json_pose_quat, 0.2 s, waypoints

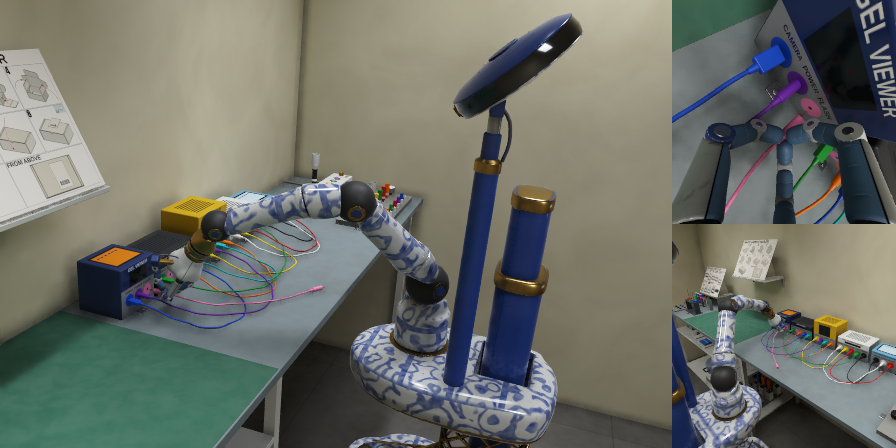R 661 288 843, 58 1 -82, 41 -87 28, 6, tips 0 -10 132, 10 6 131, -9 6 133. Base. Camera -198 1540 1573, 30 -89 -33, -94 -34 8
{"arm": {"position": [0.661, 0.288, 0.843], "rotation": [0.074, 0.921, 0.245, 0.294], "gripper": 0.006, "thumb": [0.000, -0.010, 0.132], "index": [0.010, 0.006, 0.131], "middle": [-0.009, 0.006, 0.133]}, "base": [0.000, 0.000, 0.000]}

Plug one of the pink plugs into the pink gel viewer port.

{"arm": {"position": [0.663, 0.288, 0.843], "rotation": [0.075, 0.920, 0.245, 0.295], "gripper": 0.002, "thumb": [0.000, -0.008, 0.131], "middle": [-0.007, 0.004, 0.131]}}
